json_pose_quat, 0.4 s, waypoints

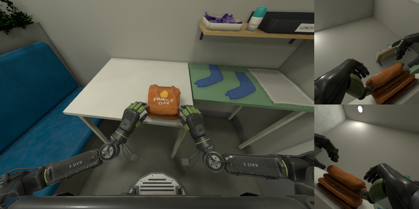R 397 -112 86, 85 36 -38, 36 10 93, 32, tips 15 23 125, 21 70 125, 4 70 125, -12 71 122, -28 73 109. L 408 53 89, 77 -51 -37, -33 17 -93, 32, tips 15 -23 124, 21 -70 125, 4 -70 125, -13 -70 122, -27 -72 109. Base. Head 0 49. Camera 98 0 492, 66 0 -75, 0 -100 0
{"right": {"position": [0.397, -0.112, 0.086], "rotation": [0.299, 0.474, 0.680, 0.472], "gripper": 0.032, "thumb": [0.015, 0.023, 0.125], "index": [0.021, 0.070, 0.125], "middle": [0.004, 0.070, 0.125], "ring": [-0.012, 0.071, 0.122], "little": [-0.028, 0.073, 0.109]}, "left": {"position": [0.408, 0.053, 0.089], "rotation": [0.254, -0.408, 0.721, -0.500], "gripper": 0.032, "thumb": [0.015, -0.023, 0.124], "index": [0.021, -0.070, 0.125], "middle": [0.004, -0.070, 0.125], "ring": [-0.013, -0.070, 0.122], "little": [-0.027, -0.072, 0.109]}, "base": [0.000, 0.000, 0.000], "head": [0.000, 0.850]}

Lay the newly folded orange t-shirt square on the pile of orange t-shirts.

{"right": {"position": [0.398, -0.127, 0.104], "thumb": [0.015, 0.023, 0.124], "index": [0.021, 0.071, 0.125], "middle": [0.004, 0.071, 0.126], "little": [-0.028, 0.072, 0.109]}, "left": {"position": [0.412, 0.068, 0.108], "rotation": [0.253, -0.408, 0.721, -0.500], "ring": [-0.012, -0.071, 0.122]}}
